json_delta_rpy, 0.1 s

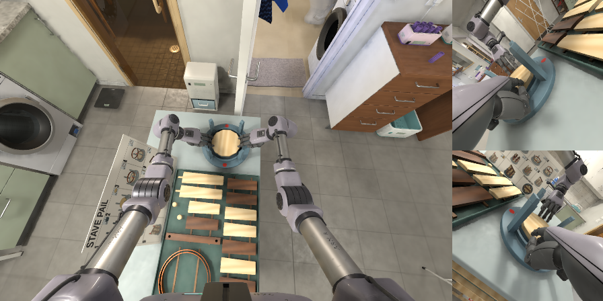R 562 -152 44, 6 2 -100, 5 100 2, 25, tips 32 83 87, 29 130 110, 5 116 124, -18 129 111, -27 36 54. L 576 154 36, 15 -12 -98, 6 99 -12, 25, tips 32 -83 87, 29 -132 109, 5 -114 124, -18 -123 115, -27 -36 55. Base. Head 0 69. Camera 216 0 856, 36 0 -93, 0 -100 0

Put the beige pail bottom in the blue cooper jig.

{"right": {"position": {"x": 0.3, "y": -3.4, "z": 0.3}, "grip": 0.34}, "left": {"position": {"x": 0.3, "y": 3.2, "z": 0.8}, "grip": 0.34}}
